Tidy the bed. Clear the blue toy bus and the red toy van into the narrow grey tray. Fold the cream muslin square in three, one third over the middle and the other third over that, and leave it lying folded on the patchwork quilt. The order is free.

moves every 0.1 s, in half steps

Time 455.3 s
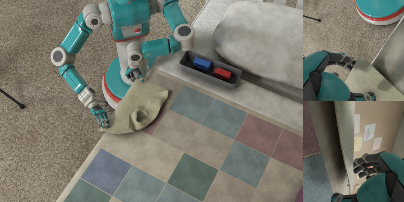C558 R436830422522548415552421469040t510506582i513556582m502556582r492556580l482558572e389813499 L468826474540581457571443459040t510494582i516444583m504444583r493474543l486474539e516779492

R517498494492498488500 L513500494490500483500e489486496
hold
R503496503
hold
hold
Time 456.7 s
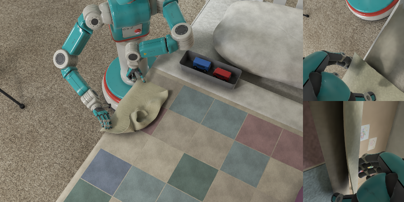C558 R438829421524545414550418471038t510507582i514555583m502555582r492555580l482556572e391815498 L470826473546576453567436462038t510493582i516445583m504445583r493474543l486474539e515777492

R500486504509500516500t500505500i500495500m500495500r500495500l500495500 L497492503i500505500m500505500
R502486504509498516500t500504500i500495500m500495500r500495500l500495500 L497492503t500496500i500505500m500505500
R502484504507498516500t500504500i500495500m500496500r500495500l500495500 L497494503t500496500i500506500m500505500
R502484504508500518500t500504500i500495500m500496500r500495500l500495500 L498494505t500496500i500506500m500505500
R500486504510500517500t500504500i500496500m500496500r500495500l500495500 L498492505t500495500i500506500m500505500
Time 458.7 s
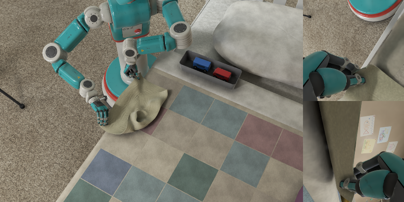C558 R437822422513561421566436461000t510526583i515534583m502532583r491529580l482530572e384800493 L468822475546576453567436462000t510470583i515463582m504467584r493474542l486474538e513775491

Rt509545462i496474482m502485490 Lr500500498l500500498
hold
Lr500500498
Ll500500498
Lr500500498
hold
R500496500 L501496502r500499499l500499499
R500484496504500509500 L504486498503500507500
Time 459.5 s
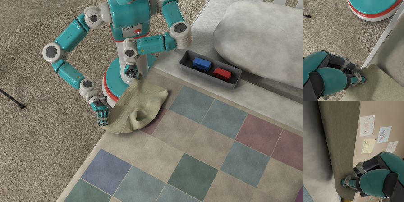C558 R437822422513561421566436461000t510528583i515534583m503530583r491529580l482530572e384800493 L468822475546576453567436462000t511470582i515464582m504468583r493474538l486473534e513775491

R502470490508500518500 L506470493510500517500
R502456486513500525500 L506456489514500527500r500499499
R501444482518500529500 L505446487518500531500
R499430483518500531500 L506434489518500531500
R499420487516500530500 L505420491515500528500r500499500
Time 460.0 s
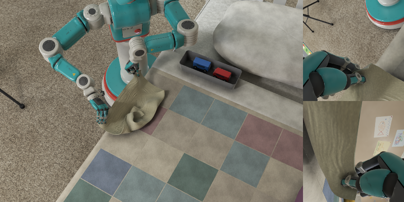C558 R437811418498571430577456454000t510528583i515535583m503530583r491528580l482530572e384785487 L468810471527589464578458454000t511470583i515464582m504468583r493472537l485473534e519774494

R499406494514500527500 L503406497513500525500i496519488
R499394498512500523500e513464490 L501396502512500521500e498462505
R498390501511500519500e516490486 L500392504510500517500e492456506
R497392503510498517500e520500482 L498390505510500517500e485456505
R495396504510498517500 L496394506510500517500
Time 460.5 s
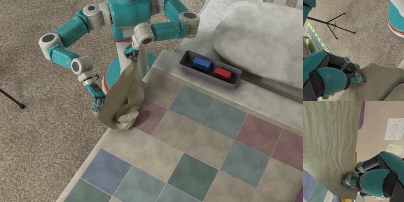C558 R436785418484577438584477451000t510529583i515535584m503531583r491528580l482530572e389776483 L468785471510596474584478451000t512470583i516464582m504468583r493472537l485473534e519764496

R492400506510500517500 L495398509509500516500m497521482
R488406508507500516500i495472481e524390515 L490406513508500514500
R487410510507500515500 L486410513508498512500
R474402510506504513500 L484410514508498512500
R479408512506502513500 L484412514508500512500
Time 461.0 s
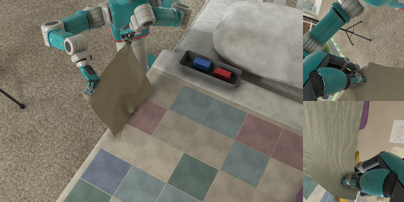C558 R433761420474578444586492450000t510529583i515535584m503531583r491528580l482530572e396757484 L464760473497598481586493450000t512470583i515465582m504469583r493472537l485473534e510753497

R486430508507500510500 L488428512507500510500
R490444507506500508500 L491444510504500509500
R494468505 L497468508e473478512
L501488506501500502500
R501498502
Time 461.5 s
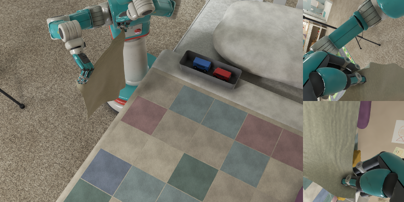C558 R430749421470579447586499450000t510529583i515535584m503531583r491528580l482530572e403750484 L462748474491598485586500449000t512470583i515465582m504469583r493472537l485473534e501746501

hold
L501500506
hold
hold
hold
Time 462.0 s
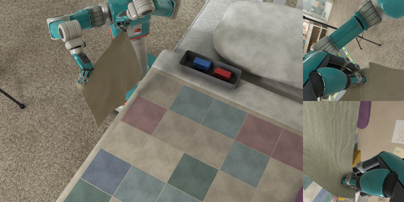C558 R430749421470579447586500449000t510529583i515535584m503531583r491528580l482530572e403750484 L462748474491598485586501449000t512470583i515465582m504469583r493472537l485473534e501746501

hold
hold
hold
hold
hold
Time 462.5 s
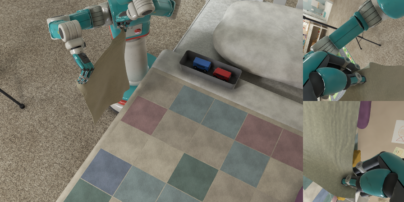C558 R430749421469579447586500449000t510529583i515535584m503531583r491528580l482530572e403750484 L462748474491598485586501449000t512470583i515465582m504469583r493472537l485473534e501746501

hold
hold
hold
hold
hold
